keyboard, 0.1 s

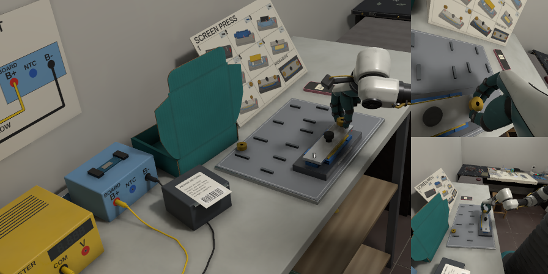R 283 699 1135, -1 100 0, -21 0 98, 21, tips 16 29 124, 23 66 125, 6 64 125, -10 43 56, -22 41 51. Base. Camera 771, -6 53 85, 99 12 0

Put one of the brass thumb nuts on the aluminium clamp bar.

> e11 x15 thumb -1 -2 0 index 0 1 1 middle 0 1 0
